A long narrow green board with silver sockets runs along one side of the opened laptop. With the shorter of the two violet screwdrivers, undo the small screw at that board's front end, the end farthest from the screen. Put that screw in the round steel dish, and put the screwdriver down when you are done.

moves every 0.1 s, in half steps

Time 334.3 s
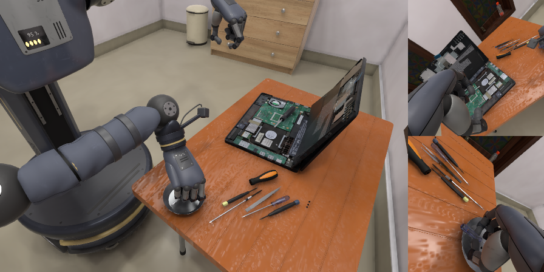C543 R493628330495600497556500417000t518534606i519556608m506543572r490540563l479539557e423579296 L516566413500600500429500570016t517475606i517431608m506457574r490460566l479461560e474528506

Ri501495498m500500497r500500497l501501498
Rm500500497l500500498
Rm500500497r500500497l500500498
Rm500500497r500500497l500500498
hold
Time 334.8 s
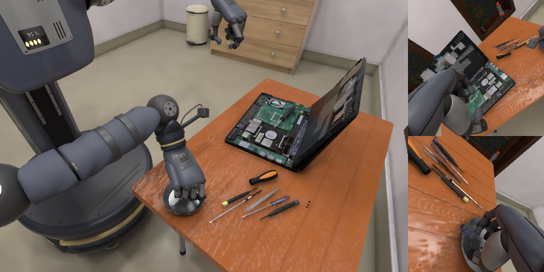C543 R493628330495600497556500417000t517535606i519556608m506544567r490540559l479540554e423579296 L516566413500600500429500570016t517475606i517431608m506457574r490460566l479461560e474528506

R500496500m500500497r500501497l500501498
R500490500
R500482500
R501474502m500501498r500501499l500501499
R508466509
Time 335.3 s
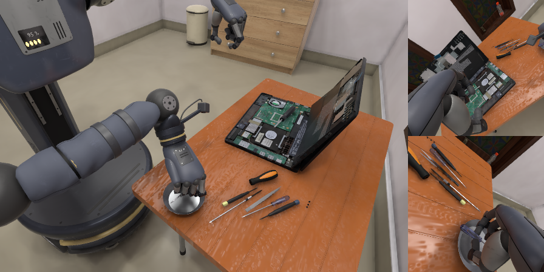C543 R494623330495600497556500417000t517535606i519556608m506544564r490541557l478541552e423578296 L516566412500600500429500570016t517475606i517431608m506457574r490460566l479461560e474528506

R515462519500498500500
R521464529500490500500m500501499r499501499l500501499e527478511
R525468534499480498500
R521482529496466498500
R515496524496454498500
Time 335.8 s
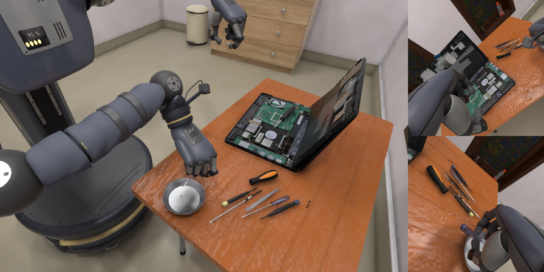C543 R499616338497600494572498431001t517535606i519556608m506545563r490542556l478542551e429573298 L516566413500600500429500570016t517475606i517431608m506457574r490460566l479461560e474529506

R511502520496448498500
R510502518495446497500
R510502518495446497500e490480472
R510504518494446499500
R510504518496448498500
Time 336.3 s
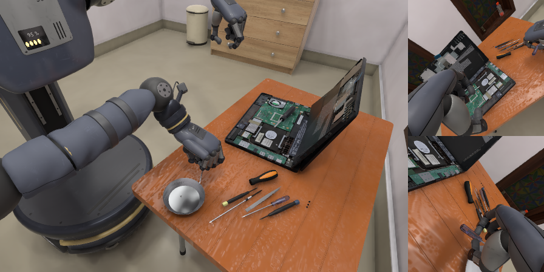C543 R503617343503599488597494475001t517535606i519556608m506545563r490542556l478542551e426568291 L516566413500600500429500570016t517475606i517431608m506457574r490460566l479461560e474528506

R508504516496448498500
R507504518496446498500
R510504518496446498500e493478479
R510504518495448497500e499474483
R508504516495448497500e500474484
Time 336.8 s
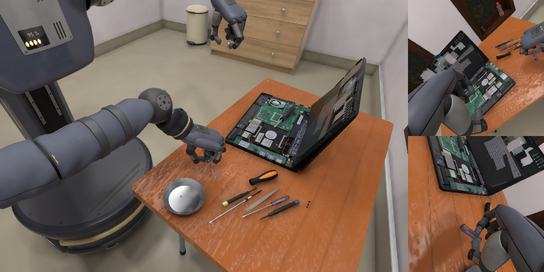C543 R505618348511598487596492526001t517535606i519556608m506545563r490542556l478542551e425563286 L516566413500600500429500570016t517475606i517431608m506457574r490460566l479461560e474528506

R510504518496446498500
R511502517496446498500
R510504518496446498500
R508504516494446499500
R510504515494446499500
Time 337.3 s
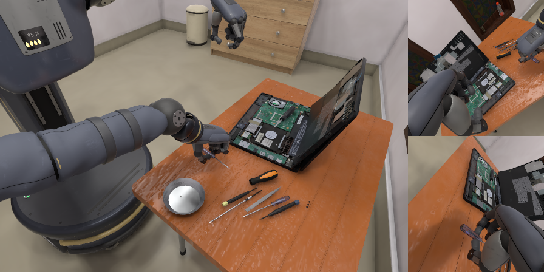C543 R508619353519598490570494571001t517535606i519556608m506545563r490542556l478542551e428555285 L516566413500600500429500570016t517475606i517431608m506457574r490460566l479461560e474529506

R511502517496446498500
R510502515496448498500
R510504515495446497500
R510504518495446497500
R508504519494446499500
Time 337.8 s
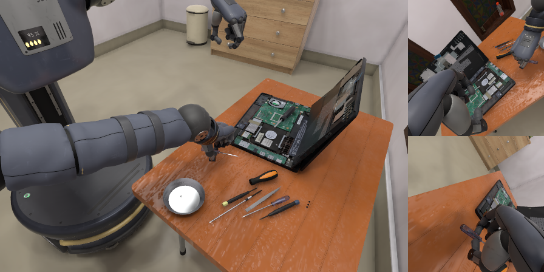C543 R512620357525597496527497596001t517535606i519556608m506545563r490542556l478542551e433553290 L516566412500600500429500570016t517475606i517431608m506457574r490460566l479461560e474529506

R508506516496448498500
R507514515496454498500
R506526511497468500500
R502536506497482500500e511516530
R501538502499492498500e505514519
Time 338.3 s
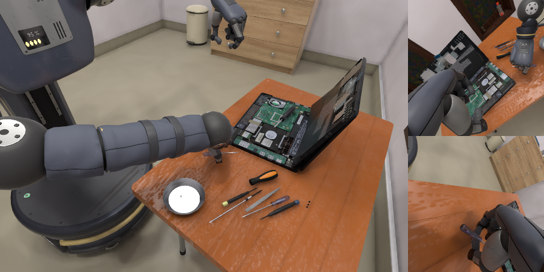C543 R513626361525597501496500600001t517535606i519556608m506545563r490542556l478542551e437560300 L516566413500600500429500570016t517475606i517431608m506457574r490460566l479461560e474528506

R500530500
R499520498
R500510500
hold
R500502500
hold
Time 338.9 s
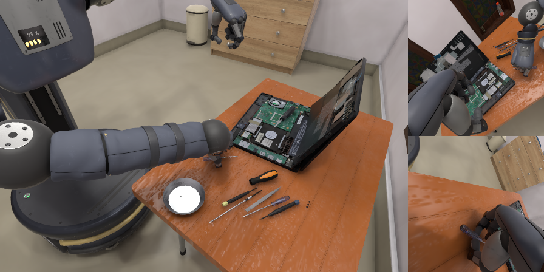C543 R513630360526597501496500600001t517534606i519555608m506545563r490542556l478542551e437562302 L516566413500600500429500570016t517475606i517431608m506457574r490460566l479461560e474528506

hold
Rt501502499i500498499
Rt500501500i500499500
Rt500498500i500502500
Rt500497501i500503500
Rt500496500i500504500
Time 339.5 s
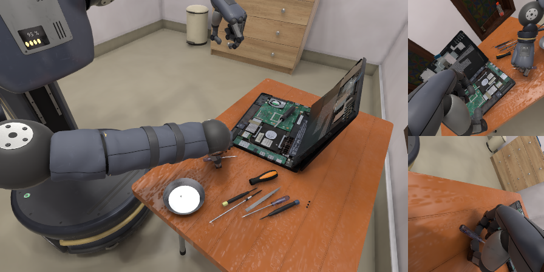C543 R513630360526597501496500600004t518532607i519557607m506545563r490542556l478542551e437562302 L516566413500600500429500570016t517475606i517431608m506457574r490460566l479461560e474528506

Rt500492499i499510500m500499503r500499502l500499501
Rt499490501i498513500m500499506r501497503l501498505
Rt499494500i497513500r500499506l500499503
Rt500499500i498509500m500500506r500499504l501498505
Rt500502499i498505500m500500506r500500503l500500503
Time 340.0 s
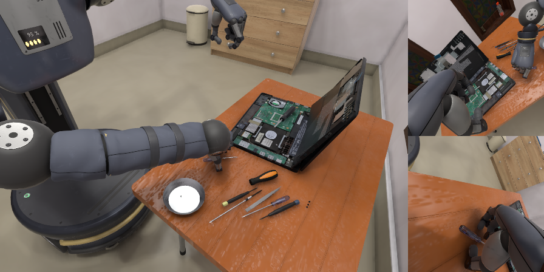C543 R513630360526597501496500600020t517523607i517572607m506544569r490540561l478540555e437562302 L516566413500600500429500570016t517475606i517431608m506457574r490460566l479461560e474528506

Ri500499500m500499505r500500505l501499504
Rt500504499i501494499m500499500r500501502l501500501
Ri501493499m500500497r500501498l501501498
Rm500500497r500500497l501500497
R500492500t500502500i500497500m500500497r500500497l500500498
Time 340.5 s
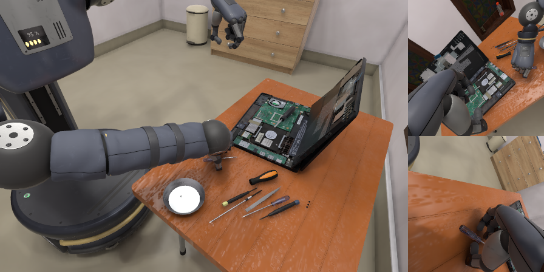C543 R513630360526597501496500600012t517528605i517567606m506544570r490541562l479540556e437562302 L516566413500600500429500570016t517475606i517431608m506457574r490460566l479461560e474528506

R500480500t500498501i500502502m500500504r500500504l500499504
R497464503t500497501r500500502l500500503
R491446505r500500502
R481428508r500500502l500500501
R469414515e496446464
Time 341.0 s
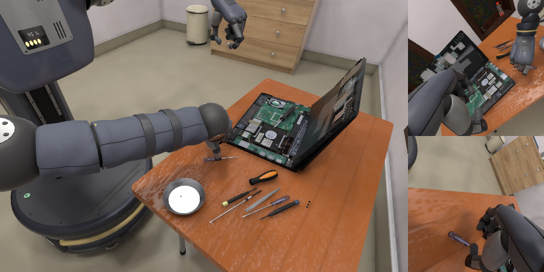C543 R511618362526597501496500600015t517526606i517569608m506544574r490540564l479540559e437556297 L516566413500600500429500570016t517475606i517431608m506457574r490460566l479461560e474528506

R461408522e498438466
R458406524e493442469
R464416522e496450480
R471432516e496460485
R482458510e499472493
